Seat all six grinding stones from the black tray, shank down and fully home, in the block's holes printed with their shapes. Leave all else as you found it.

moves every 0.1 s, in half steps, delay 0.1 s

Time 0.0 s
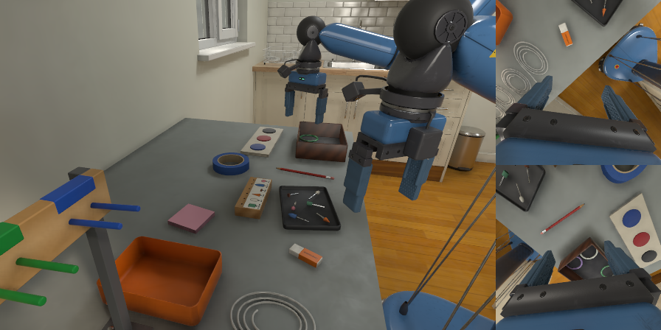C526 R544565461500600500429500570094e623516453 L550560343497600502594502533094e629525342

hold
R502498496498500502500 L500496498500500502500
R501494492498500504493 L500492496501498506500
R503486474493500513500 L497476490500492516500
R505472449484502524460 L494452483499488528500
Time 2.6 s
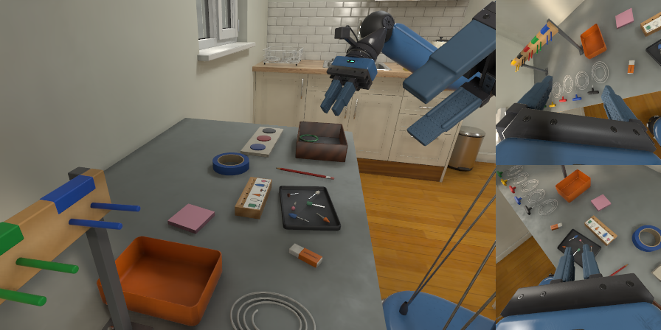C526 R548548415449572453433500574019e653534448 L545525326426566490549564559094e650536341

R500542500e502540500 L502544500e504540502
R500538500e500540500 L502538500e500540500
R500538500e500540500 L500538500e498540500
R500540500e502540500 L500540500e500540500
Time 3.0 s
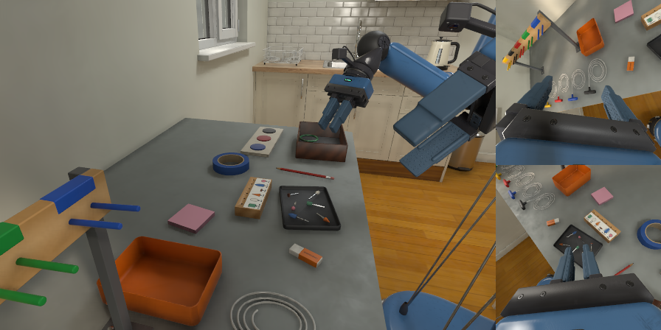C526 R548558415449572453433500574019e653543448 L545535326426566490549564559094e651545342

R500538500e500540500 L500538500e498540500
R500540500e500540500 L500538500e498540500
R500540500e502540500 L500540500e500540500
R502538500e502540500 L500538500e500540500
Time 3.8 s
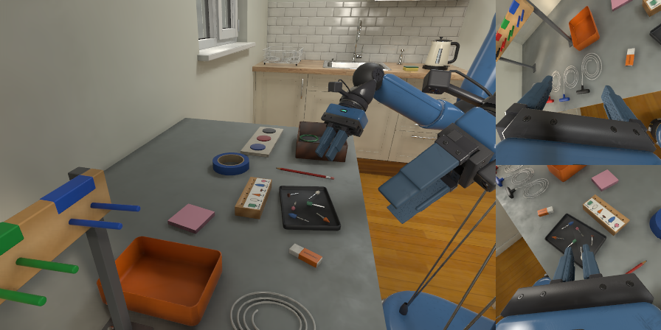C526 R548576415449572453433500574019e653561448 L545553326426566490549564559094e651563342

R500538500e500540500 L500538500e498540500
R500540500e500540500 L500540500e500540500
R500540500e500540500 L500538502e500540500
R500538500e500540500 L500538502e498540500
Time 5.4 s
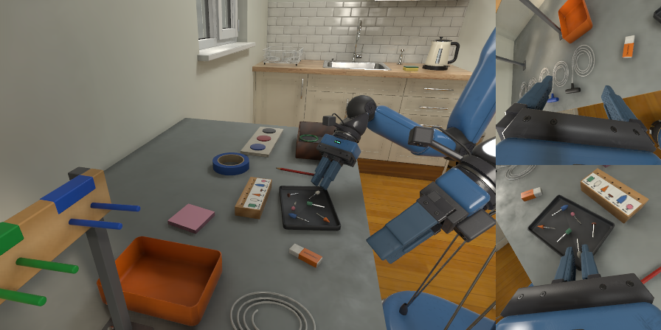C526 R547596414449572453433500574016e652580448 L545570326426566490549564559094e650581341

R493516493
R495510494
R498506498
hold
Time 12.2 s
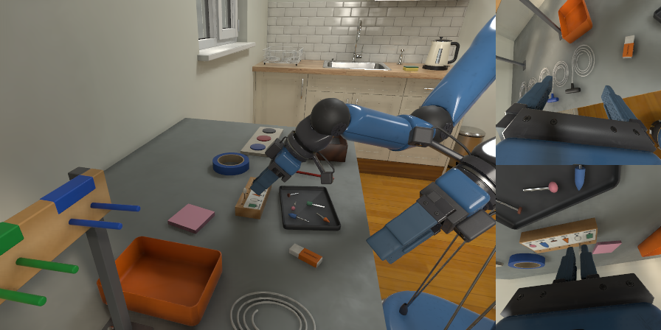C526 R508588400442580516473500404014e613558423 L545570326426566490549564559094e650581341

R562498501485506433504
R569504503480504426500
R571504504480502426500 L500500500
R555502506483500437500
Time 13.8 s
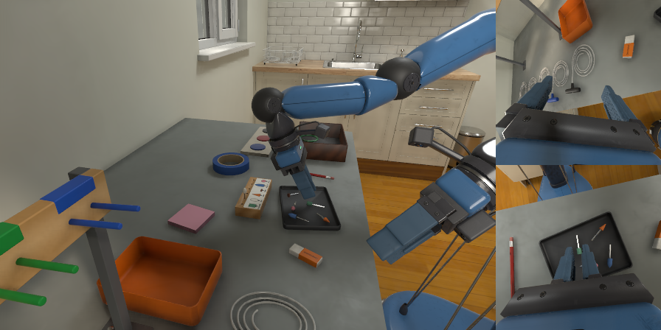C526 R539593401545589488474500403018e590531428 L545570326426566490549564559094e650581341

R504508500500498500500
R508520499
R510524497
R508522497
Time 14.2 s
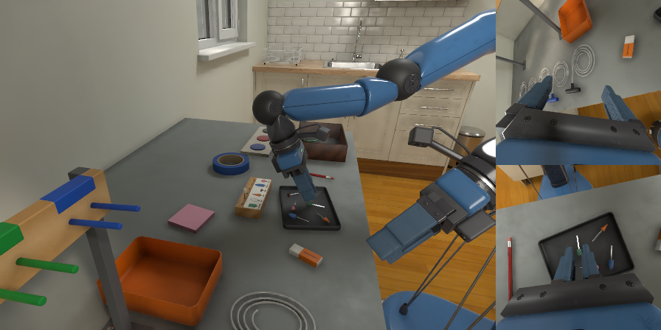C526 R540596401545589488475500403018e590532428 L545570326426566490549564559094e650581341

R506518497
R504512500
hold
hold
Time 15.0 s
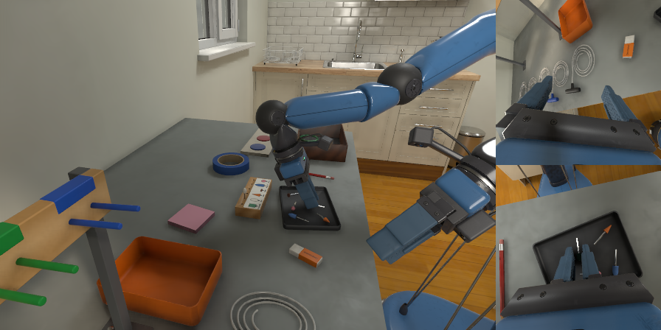C526 R542600401545589488475500403018e592534428 L545570326426566490549564559094e650581341

R500500500500500500497
hold
R500500500500500500497
hold
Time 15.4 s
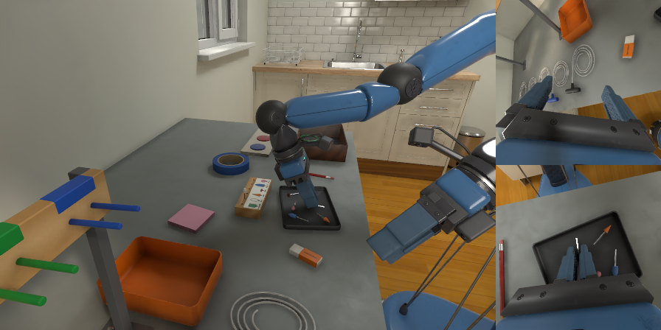C526 R542600401545589488475500403012e592534428 L545570326426566490549564559094e650581341

hold
hold
R498494500
R496488500
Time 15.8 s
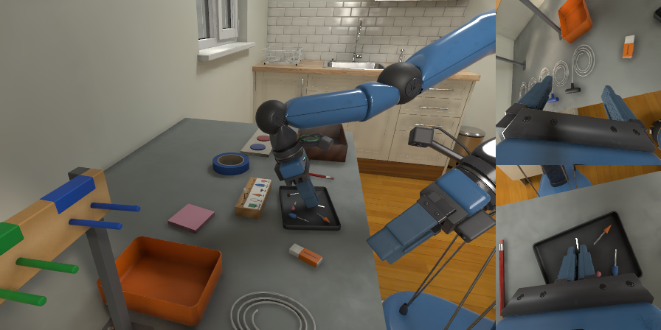C526 R542600401545589488475500403009e591534428 L545570326426566490549564559094e650581341

R490476501500500502500
R484464502504500504500
R474460501511502511500
R466464498518504518500
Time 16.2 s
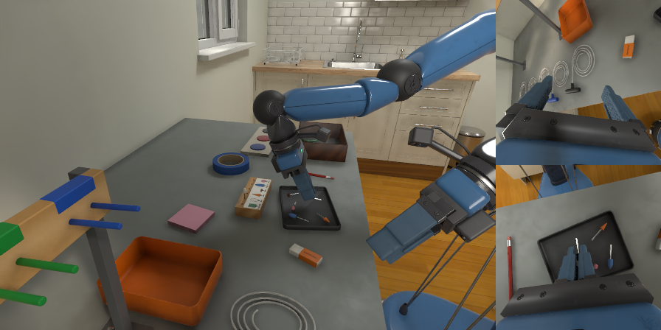C526 R539594401542590491474502403009e591532428 L545570326426566490549564559094e650581341

R465476494521504530500
R465488492521502542500
R467492493519502548500
R457488493520502556500
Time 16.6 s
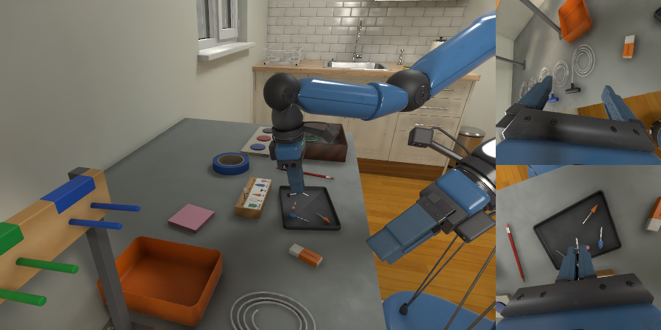C526 R531589400517598504470509405009e595537424 L545570326426566490549564559094e650581341

R445488490525502566500
R434486487526500572500
R432486487522494574500
R432488489520490572500
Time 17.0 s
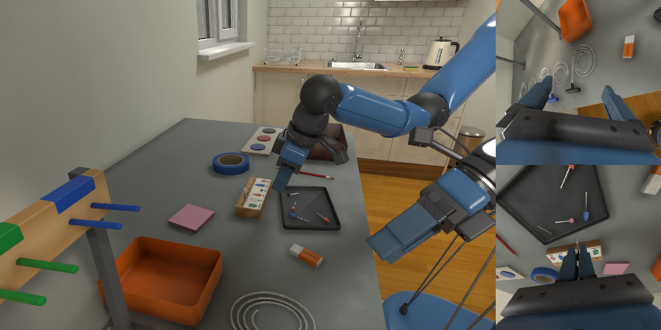C526 R518586397467592520465508407009e606549419 L545570326426566490549564559094e650581341

R435490491516488571500
R443494492513486561500
R453504495509486545500
R464514500505490528500
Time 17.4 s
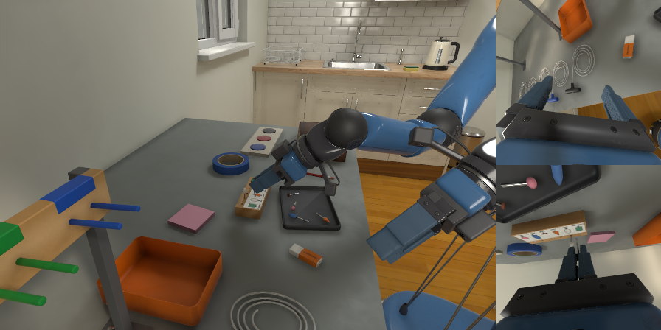C526 R504584395426564524471502404009e616559419 L545570326426566490549564559094e650581341

R474520503503496514500
R484518502
R492510501
R498504502
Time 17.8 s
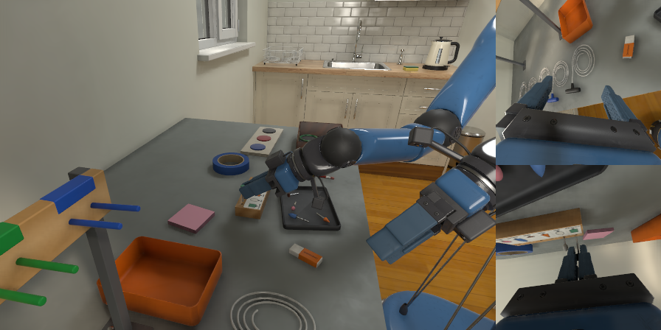C526 R499588395420556523474502404009e617559420 L545570326426566490549564559094e650581341

R500502502
hold
hold
R500502500498500502500
R500504500
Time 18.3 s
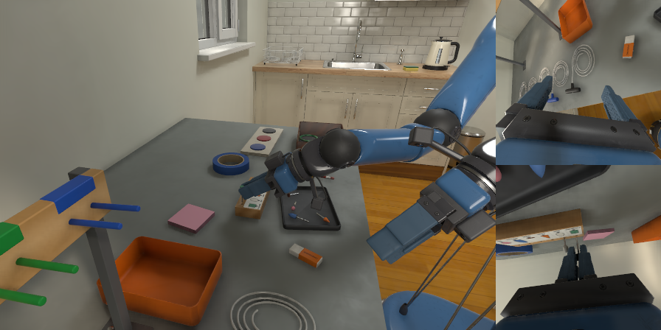C526 R499588395420556523474502403009e616559420 L545570326426566490549564559094e650581341

R500504500498500500500
R500504500
hold
R500502500
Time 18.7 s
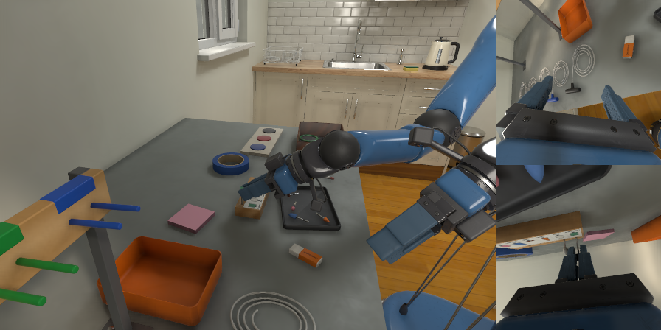C526 R499589395420556522474500403009e617559421 L545570326426566490549564559094e650581341

R500504500
R500504500
hold
hold
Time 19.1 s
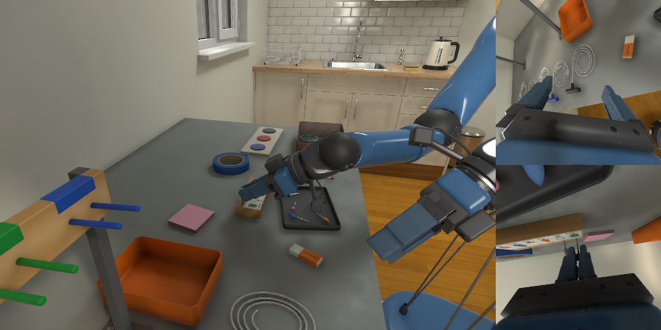C526 R499590395420556522474500403009e617559421 L545570326426566490549564559094e650581341

hold
hold
hold
R500506500
R500514500
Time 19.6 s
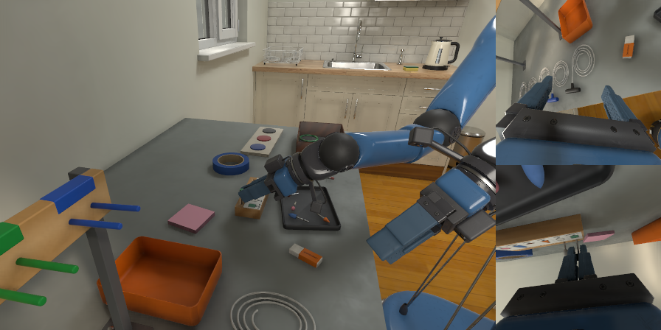C526 R499590395420556522474500403009e616559421 L545570326426566490549564559094e650581341

R500514500
R500510500500500500505
hold
hold
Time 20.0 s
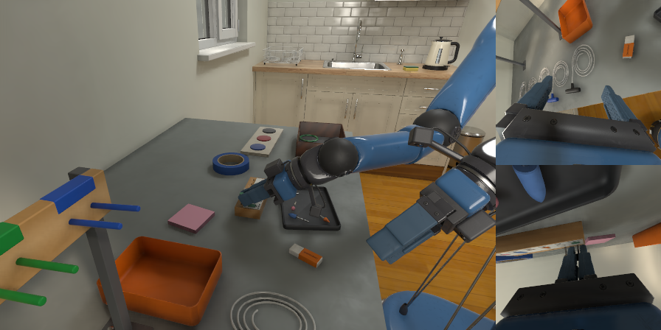C526 R499593395420556522474500404009e616559420 L545570326426566490549564559094e650581341

R502500500
hold
hold
hold
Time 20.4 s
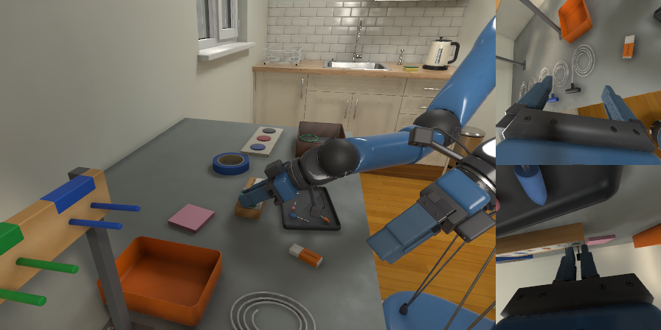C526 R499593395420556522474500404014e617559421 L545570326426566490549564559094e650581341

hold
R502496500
R508490497
R517480494502498500500
R523472493504496498500
R528474495513492489500
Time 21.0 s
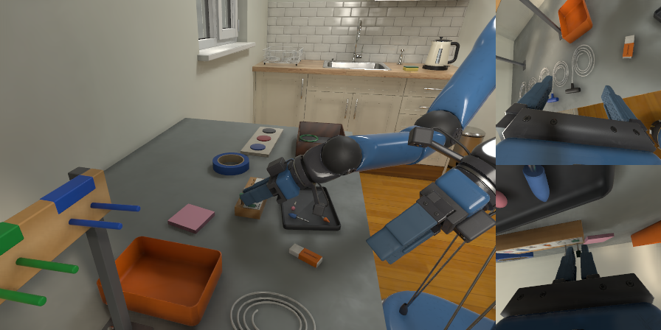C526 R501591395420556522474501403014e618561421 L545570326426566490549564559094e650581341

R530478497526484477500
R530488497537472466500
R528496497543460455500
R526498499545452451500
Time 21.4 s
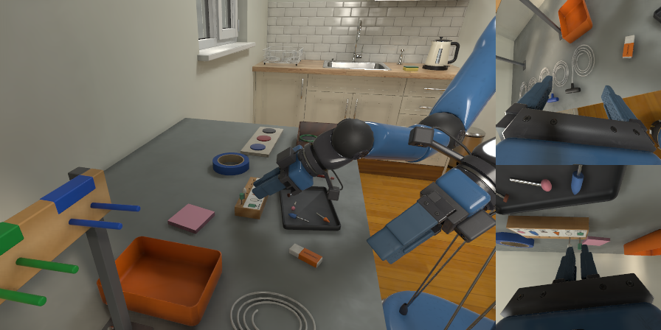C526 R508587394427564522489521403014e619561420 L545570326426566490549564559094e650581341

R526496499543446449500
R526496499539440450500
R526498499535436450503
R524500499531432452500
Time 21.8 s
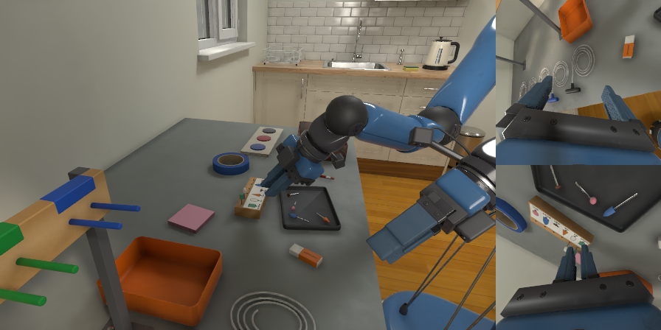C526 R513586394445581520541546421014e614557419 L545570326426566490549564559094e650581341

R524500497525428453500
R524502495519424454500
R520502496513422456500
R519502494508418459500
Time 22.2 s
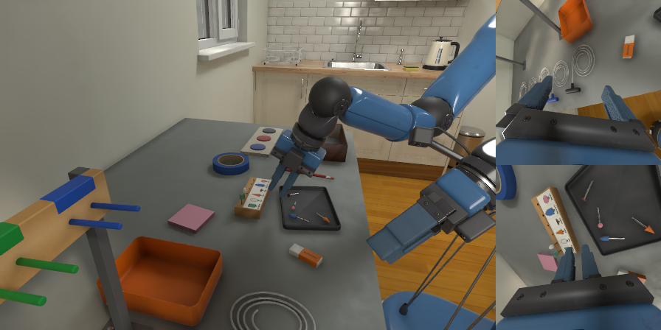C526 R519586393468594513588535468017e607551419 L545570326426566490549564559094e650581341

R519504494502416462500
R521506492496414464500
R521508490492410467500
R519508490487410469500
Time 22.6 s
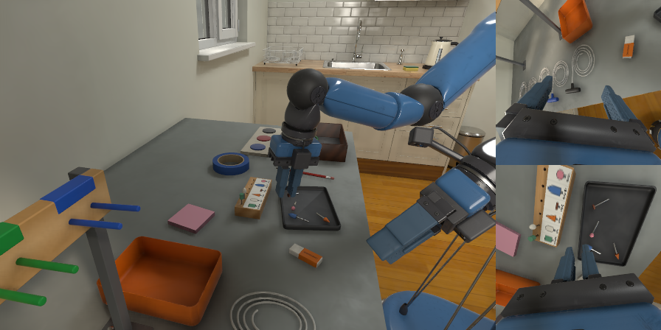C526 R523587391492600503595507531017e601543420 L545570326426566490549564559094e650581341

R519508490481416474500
R517512490480432482500
R513516493485450488500
R510518495491472493500
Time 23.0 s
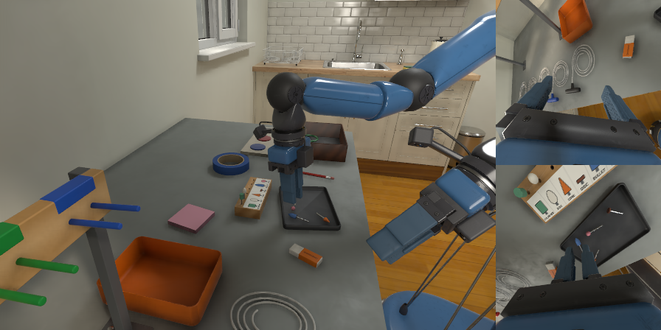C526 R528590389514599492559498581017e595535421 L545570326426566490549564559094e650581341

R506516497496488496500
R504512498
R500506498
R500504500
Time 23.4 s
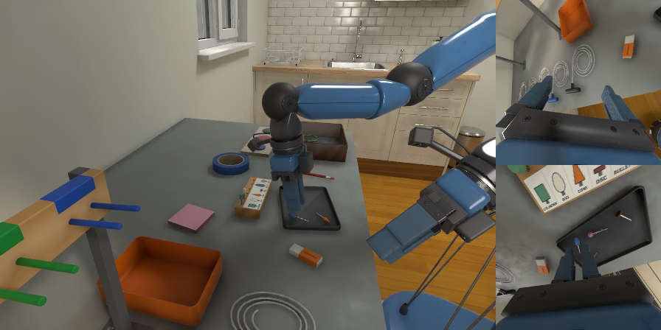C526 R529594388519598490547500588017e593533421 L545570326426566490549564559094e650581341

hold
hold
hold
R502508500
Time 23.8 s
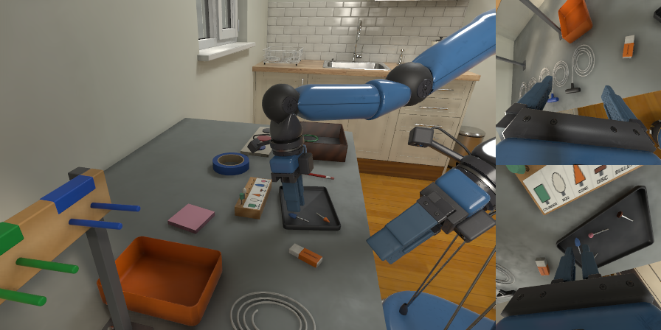C526 R529594388519598490547500588017e593533421 L545570326426566490549564559094e650581341

R504520498500502500500
R504526498
R504524498
R504518498
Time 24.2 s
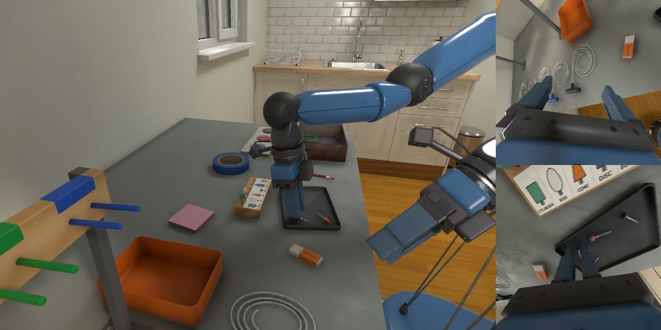C526 R530599388519598490548500588017e593533421 L545570326426566490549564559094e650581341

R502512500
hold
hold
R500500500500500500497
R500500500500500500496
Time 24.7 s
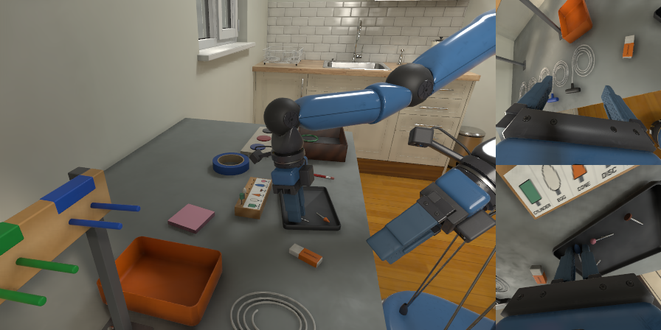C526 R530601388519598490548500588017e594533421 L545570326426566490549564559094e650581341

hold
hold
R500500500500500500497
hold
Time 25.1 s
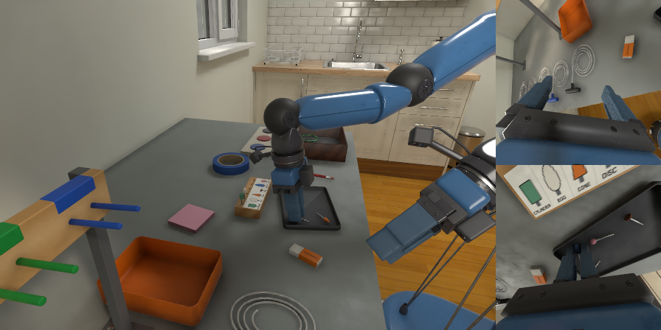C526 R530601388519598490548500588013e593533421 L545570326426566490549564559094e650581341

R502500500500500500497
hold
hold
R500500500
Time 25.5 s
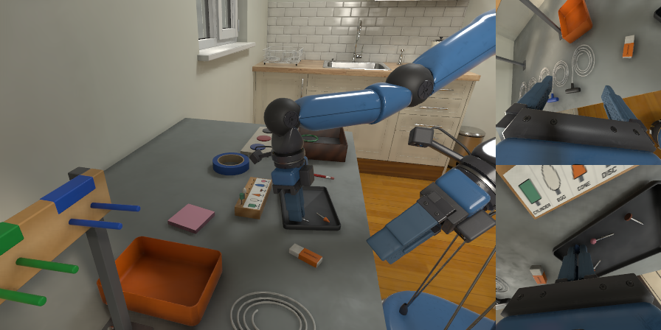C526 R530601388519598490548500588009e594533421 L545570326426566490549564559094e650581341

hold
hold
R500494500
R498488500
